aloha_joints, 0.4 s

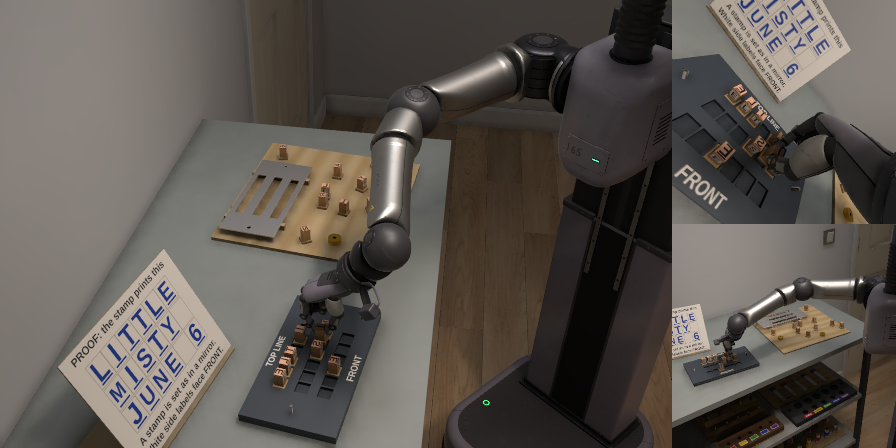R joints 88 14 77 59 -121 -86 106, 637 -96 55, 0 0 -100, 55 -83 0, 4, tips 13 28 104, 14 50 105, 5 38 53, -9 36 46. Torso joints 794. Base. Camera 1190 598 935, -51 -61 -61, -77 64 0
[1.542, 0.248, 1.338, 1.030, -2.106, -1.507, 1.852, 0.04, 0.013, 0.028, 0.104, 0.014, 0.050, 0.105, 0.005, 0.038, 0.053, -0.009, 0.036, 0.046, 0.794, 0.000, 0.000, 0.000]

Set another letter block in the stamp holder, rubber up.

[1.532, 0.217, 1.320, 1.002, -2.118, -1.529, 1.899, 0.00, 0.014, 0.041, 0.099, 0.015, 0.039, 0.101, 0.005, 0.038, 0.053, -0.009, 0.036, 0.046, 0.794, 0.000, 0.000, 0.000]
